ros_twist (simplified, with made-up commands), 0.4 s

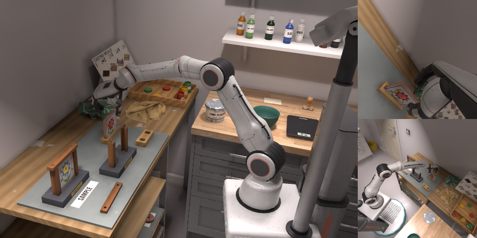R 733 -419 159, -4 -40 -92, 98 -19 4, 66, tips 21 23 177, 33 110 178, 9 110 178, -14 57 94, -30 55 84. Base. Camera 350 1090 981, 3 -87 -48, -100 -6 6

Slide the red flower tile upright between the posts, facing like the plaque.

twist: {linear: {x: -0.001, y: 0.001, z: -0.010}, angular: {x: 0.01, y: -0.01, z: -0.01}}
gripper: {position: 0.065}
thumb: {thumb_x: 0.000, thumb_y: 0.002, thumb_z: 0.000}
index: {index_x: 0.000, index_y: 0.000, index_z: 0.000}
middle: {middle_x: 0.000, middle_y: 0.000, middle_z: 0.000}
ring: {ring_x: 0.000, ring_y: 0.000, ring_z: 0.000}
little: {little_x: 0.000, little_y: 0.000, little_z: 0.000}
cmd_vel: {linear: {x: 0.000, y: 0.000}, angular: {z: 0.000}}
